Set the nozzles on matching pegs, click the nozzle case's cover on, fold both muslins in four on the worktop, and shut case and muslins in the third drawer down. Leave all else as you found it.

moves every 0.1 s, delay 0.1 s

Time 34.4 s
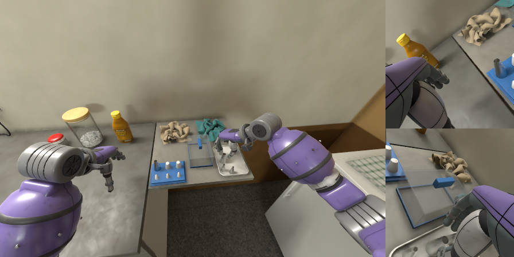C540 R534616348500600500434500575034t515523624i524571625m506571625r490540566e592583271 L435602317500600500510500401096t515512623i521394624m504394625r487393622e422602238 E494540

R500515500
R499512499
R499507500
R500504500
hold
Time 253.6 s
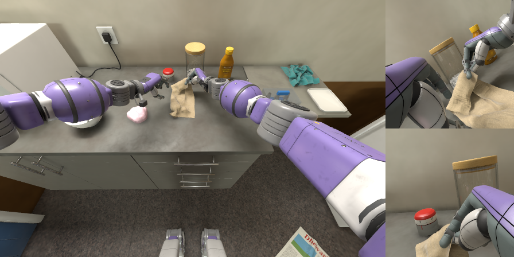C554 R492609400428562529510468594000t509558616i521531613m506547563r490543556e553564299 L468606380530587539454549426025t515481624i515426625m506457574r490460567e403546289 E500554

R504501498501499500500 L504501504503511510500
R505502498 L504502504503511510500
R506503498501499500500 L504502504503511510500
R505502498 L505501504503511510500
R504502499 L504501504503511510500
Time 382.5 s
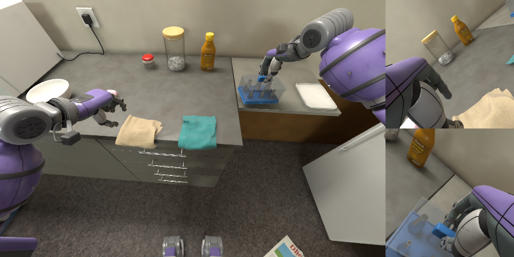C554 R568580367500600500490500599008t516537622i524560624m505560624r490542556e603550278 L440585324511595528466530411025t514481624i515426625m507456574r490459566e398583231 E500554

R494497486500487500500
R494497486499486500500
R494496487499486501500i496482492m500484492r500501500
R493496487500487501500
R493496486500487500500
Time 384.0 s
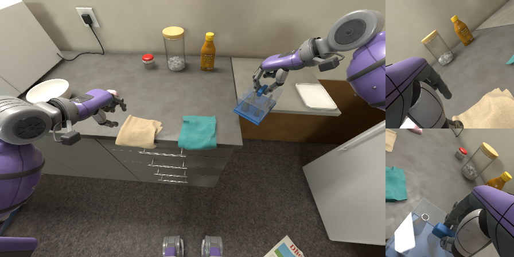C554 R558576345500600501424500565008t516537622i523560624m506560624r490543556e611548268 L440585324511595528466530411025t514481624i515426625m507456574r490459566e398583231 E500554

R494496486500487500500
R494496486500487500500
R494497487499487500500
R494497487499486500500
R493496487500486500500
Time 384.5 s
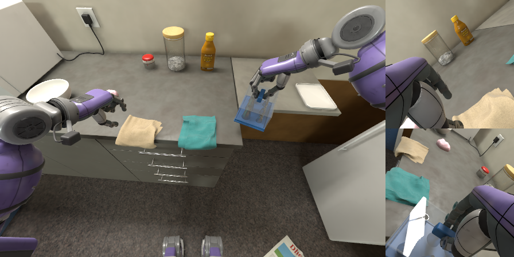C554 R555575338500600500410500543008t516537622i523560624m506560624r490543556e611548268 L440585324511595528466530411025t514481624i515426625m507456574r490459566e398583231 E500554

R493496486500487500500
R493497486500486500500e500497501
R494497486500486500500
R494496487499487500500
R494497487499487500500
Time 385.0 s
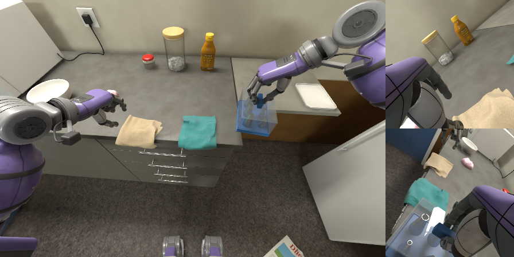C554 R551574330500600500401500516008t516537622i523560624m506560624r490543556e611548269 L440585324511595528466530411025t514481624i515426625m507456574r490459566e398583231 E500554

R494497487500487500500
R495497489500490500500
R496497492500493500500
R498498496500496500500
hold
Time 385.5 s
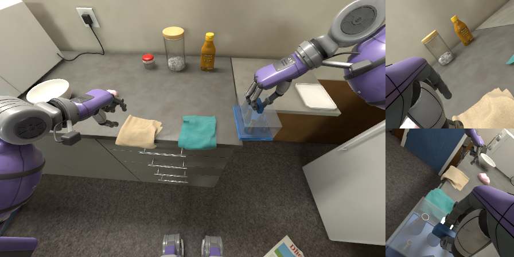C554 R549573325500600501400500500008t516537622i523560624m506560624r490543556e610548270 L440585324511595528466530411025t514481624i515426625m507456574r490459566e398583231 E500554

hold
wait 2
Rt504531484i497481492
B496503499
B489509498
B481516496
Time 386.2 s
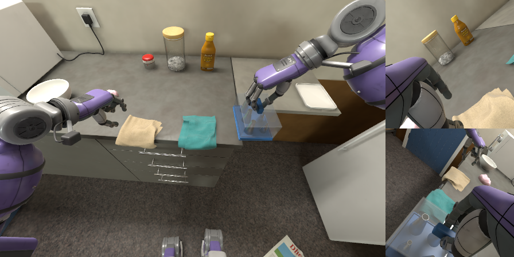C554 R549573325500600500400500500008t516537622i523560624m506560624r490543556e609548269 L440585324510595528466530411025t514481624i515426625m507456574r490459566e398583230 E500554

R498497497 B474523495
B468528494
L499500499 B463531493
B460533492
B459535491
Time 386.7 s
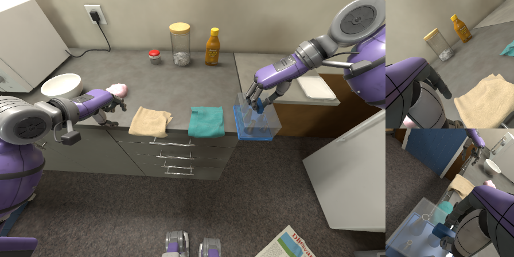C554 R549573325500600500400500500008t516537622i522560624m506560624r490543556e610548269 L440585324510595528466530411025t514481624i515426625m507456574r490459566e398583231 E500554

B459536491
B461534492
B464531493
B468527494
B475521495
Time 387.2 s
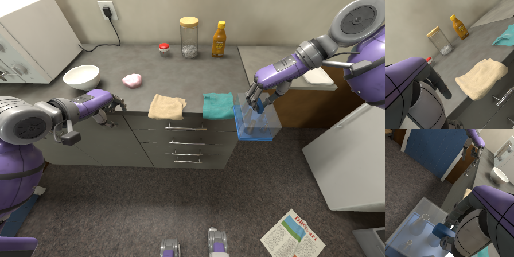C554 R549573325500600501400500500008t516537622i522560624m506560624r490543556e609548268 L440585324511595528466530411025t514481624i515426625m507456574r490459566e397583230 E500554

B481516496
B489509498
hold
hold
hold
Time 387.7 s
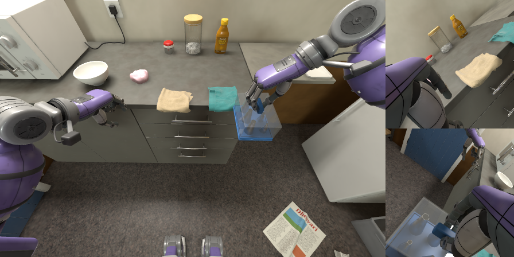C554 R549573325500600501400500500008t516537622i522560624m506560624r490543556e610548270 L440585324511595528466530411025t514481624i515426625m507456574r490459566e398583231 E500554

hold
hold
hold
hold
hold
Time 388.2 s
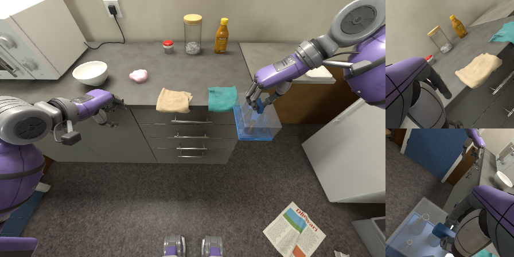C554 R549573325500600500400500500008t516537622i522560624m506560624r490543556e610548270 L440585324511595528466530411025t514481624i515426625m507456574r490459566e398583231 E500554

R500501500 L500502500
R500506500e499511502 L500507499e495502499
R500512500499500500500e498520503 L500514499499500500500e492505500
R500517499e499525504 L500518499e492511501
R500518500e500526504 L500519500e493514501
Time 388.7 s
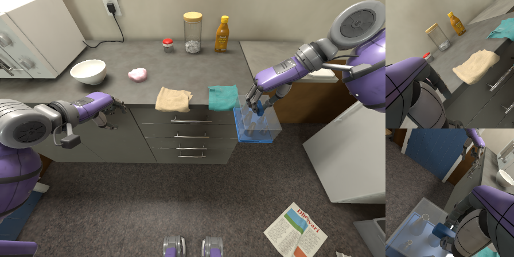C554 R549574323500600499400500500008t516537622i522560624m506560624r490543556e609551268 L440586321510596527466529410025t514481624i515426625m507456574r490459566e396581228 E500554

R500522500500500500500e500529503 L500523500e493517500
R499525500e499530503 L500526500500500500500e494518499
R499524500e499529502 L500525500e495518499
R500519500e500525502 L500521500e496517500
R501518500e500524502 L499519500e496517500
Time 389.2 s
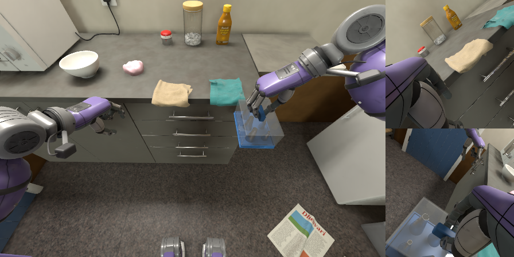C554 R549574318500600499400500500008t516537622i522560624m506560624r490543556e609553265 L440586317510596527466529410025t514481624i515426625m507456574r490459566e393577223 E500554

R500518500e500523502 L500519500e496517500
R500518499e500523502 L500519500e496517500
R500519499e500522502 L500520500e497517500
R500520500t503531485e500522501 L500521500e498517499
R500518500e500521502 L500520500e498516499
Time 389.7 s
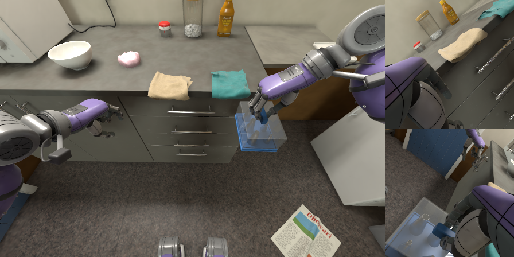C554 R549573315500600499400500500008t516537622i522560624m506560624r490543556e610554263 L440585314510596527466529410025t514481624i515426625m507456574r490459566e391575220 E500554

R500517500e500521502 L500519500e497516499
R500519500e500522502 L500520500e497516499
R500519500e500521502 L500519500e498516499
R500517500e500520502 L500518500e498516499
R500517500e500520501 L500519500e498516499
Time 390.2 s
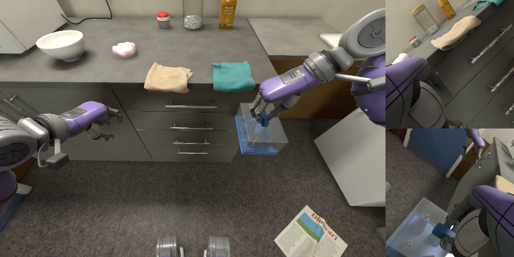C554 R549573313500600499400500500008t516537623i522560624m506560624r490543556e610554261 L440585312510596527466529410025t514481624i515426625m507456574r490459566e390572218 E500554

R499519500e500521501 L500520500e498516498
R499518500e501519501 L500518500e498515499
R500518500e501519501 L500518500501500500500e498515499
R501518500e501521501 L500520500e498516499
R500519500e501522502 L500520500e498517500
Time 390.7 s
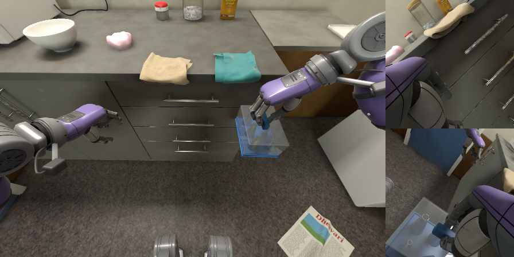C554 R549573311500600499400500500008t516537623i522560624m506560624r490543556e610555259 L440585310510596527466529411025t514481624i515426625m507456574r490459566e389570215 E500554

R500520500e501523502 L500521500e497516500
R500518500501500500500e501522502 L500520501e493510501
R500515500e501521503 L499518501e492509503
R500509500e500517504 L499514501499500500500e495509503
R500504500e500510502 L500509500e498507502
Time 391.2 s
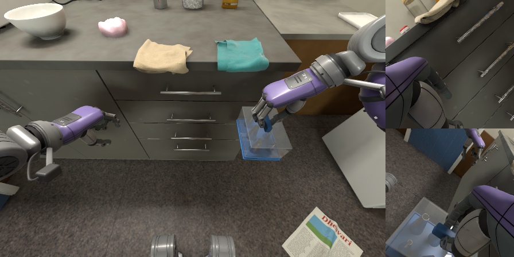C554 R549572308500600500400500500008t516537623i522560624m506560624r490543556e610555257 L440584307510596527466529411025t514481624i515426625m507456574r490459566e387566212 E500554

hold
hold
hold
L500501500
hold
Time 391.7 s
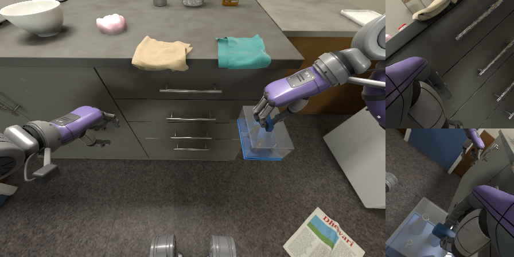C554 R549571307500600500400500500008t516537623i522560624m506560624r490543556e610556258 L440584307511596527466529410025t514481624i515426625m507456574r490459566e386566213 E500554

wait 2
Li500498501m500501501
Lt500507501i501491501m499500509r500501504
R500499499 Lt500517501i503481501m498490531r499501522
Lt501526500i505474499m497460547r498477549
Lt501525498i505480498m498447540r497441550
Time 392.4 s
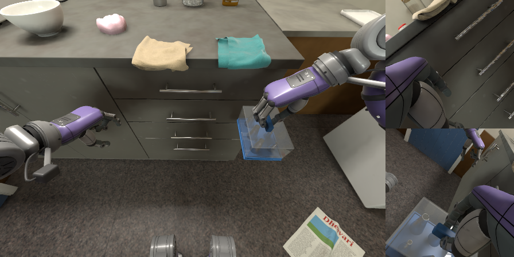C554 R549571307500600500400500500008t516537623i522560624m506560624r490543556e610556257 L440584307511596527466529410044t514491625i517412627m505453595r490462580e386566213 E500554

Li503487497m499450519r498440531
Rt502531484 Lm500471503r500460507
Lm500487499r500481498
hold
hold
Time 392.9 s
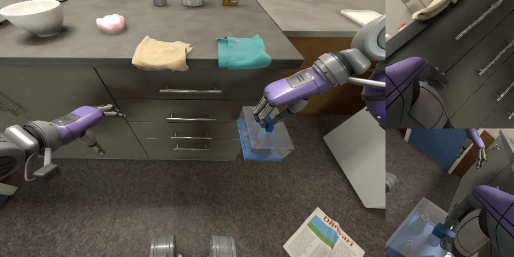C554 R549571307500600500400500500008t515537623i522560624m506560624r490543556e610556257 L440584307511596527466529410096t515512623i521394624m504396625r488399622e386566213 E500554

L505504502501499500500t500499500i500501501m501500500r500499500
L510509505t500498501i500504502m501503501r500503500
L516514507502497499500t500497501m500503500
L520517507503496499500t500495501i500505501m500503500
L523518507504496499500t500493502i500501500m499500500r500503500
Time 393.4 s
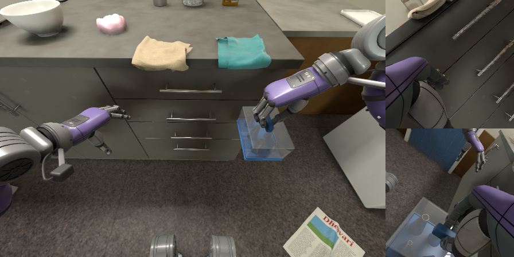C554 R549571307500600500400500500008t515537623i522560624m506560624r490543556e610556257 L444587308510595529468530410096t515510624i521397625m504397625r488396621e389570215 E500554

L523517508504496500500t500483503i500505501m500503501r500505500
L523517508503496499500t500497500i501498499m500505500
L523518508503496499500t500500499r500505500
L523518508503496500500t500504498m500504500
L523518508503496500500t500500499i500498498m500505500r500505500
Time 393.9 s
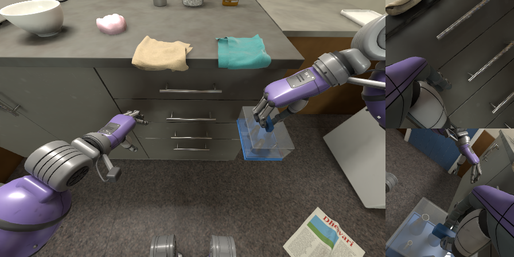C554 R549571307500600500400500500008t515537623i522560624m506560624r490543556e610556257 L458598314509593536477537410083t515501625i521405627m504402625r488403621e408589217 E500554

L522518508503496499500t500498500i500501499m500501500r500501500
L522518508504496499500t500484501i500503500m500505500r500501500
L521517508504496499500t500498500i500497499m500502500r500503500
L522518507503497499500t500498499i500501499m500505500r500506500
L523518507503497500500t499502499i500507499m500505500
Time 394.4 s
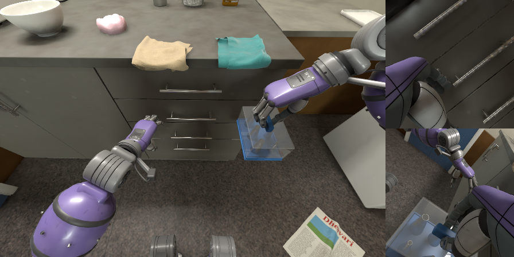C554 R549571307500600500400500500008t515537623i522560624m506560624r490543556e610556257 L469606318507591542483542411071t516492625i521405627m504407625r488406621e422596216 E500554

L523518508503496500500t500491500i500503501m500503500r500502500
L522518508503496499500t501471497i500513501m500509499r500502500e531507497
L522518508503496499500t500497500i500502499m500504500r500505500e521504502
L523518508504496499500t500504500i500504499m500505500e513503507
L523518508504496499500t499509501i500504499m500504501r500505500e511503510
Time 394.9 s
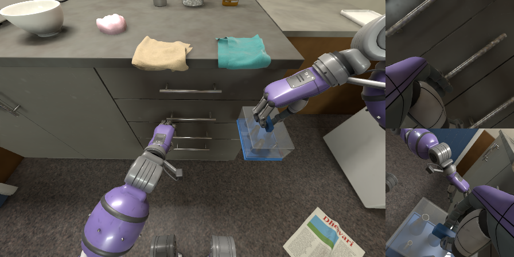C554 R549571307500600500400500500008t515537623i522560624m506560624r490543556e610556257 L481616323505588547490547412046t516477624i521416627m504416625r488412621e438601215 E500554

L522518509503496499500t500496500i500499500m500501500r500504500e510502512
L521519510502496499500t500499500i500500499m500502500r500502500e509501516
L518519511501497500500t500498500i500504500m500504500r500504500e506501519
L516521513501497500500t500498500i500505500m500505500r500505500e504501523
L515522514i500505500m500505500e503500526
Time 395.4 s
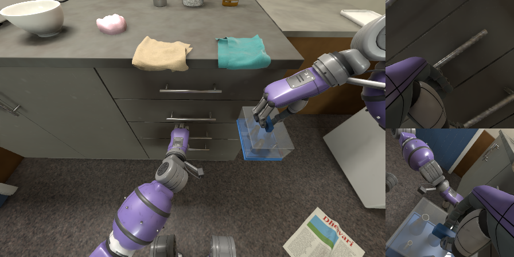C554 R549571307500600500400500500008t515537623i522560624m506560624r490543556e610556257 L493627329502585552497552415050t515484625i521418625m504421626r488419621e444602225 E500554

L513522514500498500500t500496500i500505500m500505500r500505500e503498526
L511523515500498500500i500505500r500504500e508498522
L508522514t500497500i500505500m500503500r500504500
L504518510499499500500t500497500i500502500
L502513508t501485497i500508499m500505499
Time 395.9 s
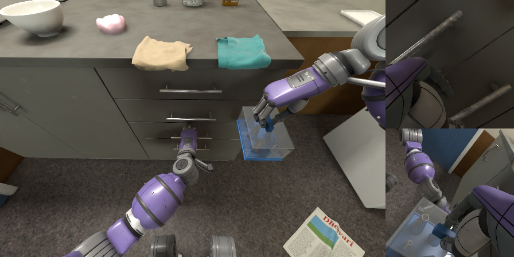C554 R549571307500600500400500500008t515537623i522560624m506560624r490543556e610556257 L499639336500585552500552415039t515480625i521426625m504427625r488426621e448601235 E500554

L500507504t500496499i500503499m500502499
L500502501t500503500i500501500m500499500
Lm500498500
hold
hold
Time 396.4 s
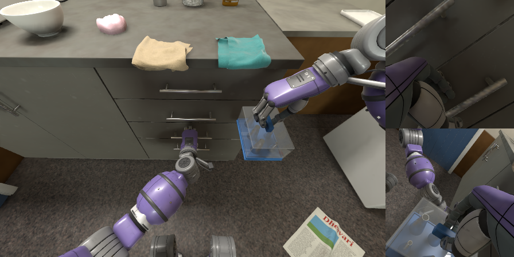C554 R549571307500600500400500500008t515537623i522560624m506560624r490543556e610556257 L499642338500585552500552415034t515477624i521428625m504428625r488427621e449601236 E500554

L500502502
L500505503t500499500m500499500r500501500
L500508505500501500500m500501500
L499508506m500499500
L499507505500501500500t500495499i500503499m500501500
